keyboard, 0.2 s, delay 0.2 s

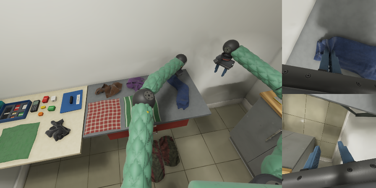R 519 734 806, 0 100 0, -60 0 80, 47. L 208 846 913, -15 96 23, 53 28 -80, 4. Base. Camera 1645, -6 75 65, 100 7 0

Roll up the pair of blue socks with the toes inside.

L> a6 f4 w1 x3
